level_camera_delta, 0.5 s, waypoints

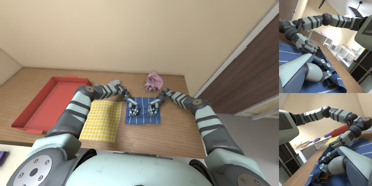R 93 597 241, -8 20 -98, -100 -6 7, 0, tips 13 33 104, 19 44 106, 5 44 105, -8 35 49. L -45 597 239, -7 19 -98, -100 -4 7, 0, tips 12 -34 104, 21 -43 105, 5 -45 106, -8 -35 49. Base. Head 5 55. Camera 639, 0 82 57, 100 0 0

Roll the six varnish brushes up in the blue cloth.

R503500502500500500534t500482500i501519500m500520500r500498507 L497500503500500500535t500518501i499479500m500481499r500501506 B500500500
